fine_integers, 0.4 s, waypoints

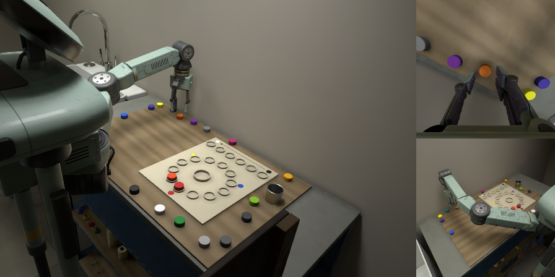R 795 280 64, 0 -1 -100, -50 87 0, 42. Base. Camera -62 -680 678, 64 58 -51, 71 -70 9
79500,27999,6420,8144,-30291,68,4233,0,0,0

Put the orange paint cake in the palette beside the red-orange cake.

79525,27797,4033,8149,-30304,35,4231,4,4,0
